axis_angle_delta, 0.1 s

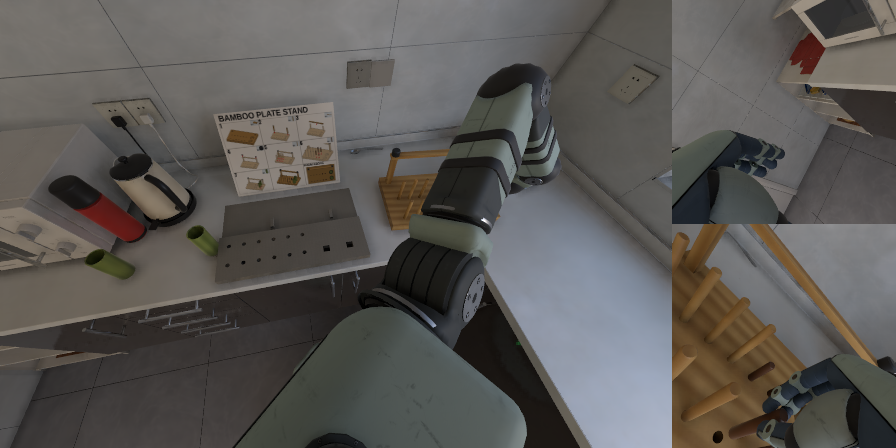R 115 -693 931, 0 0 -100, 62 -79 0, 5, tips 13 30 105, 20 47 105, 5 49 105, -9 35 50. L 411 455 1155, 0 0 -100, -82 -58 -1, 81, tips 13 10 103, 18 -89 104, 3 -89 105, -11 -90 102. Base. Head -48 56. Camera 100 -54 1501, 37 -41 -83, -74 -67 0

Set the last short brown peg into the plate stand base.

right position: 0.0 0.0 -0.5; gripper: 0.0; thumb: 0.0 0.5 -0.1; index: -0.1 -0.3 -0.1; middle: 0.0 -0.3 -0.1; ring: 0.0 0.0 0.0
left position: 0.0 0.0 0.0
base: 0.0 0.0 0.0
head: 0.1 0.0
